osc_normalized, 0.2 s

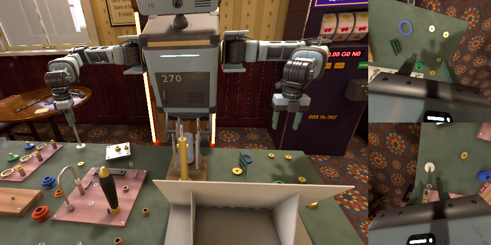R 274 -523 923, -1 -1 -100, 91 42 -1, 32. L 345 420 962, 0 0 -100, 1 100 0, 64. Base. Camera 1042 137 1346, -87 -13 -47, -12 99 -5

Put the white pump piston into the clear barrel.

[0.001, -0.001, -0.002, 0.000, 0.000, 0.000, 1.00, 0.000, 0.000, 0.000, 0.000, 0.000, 0.000, -0.16, 0.000, 0.000, 0.000]
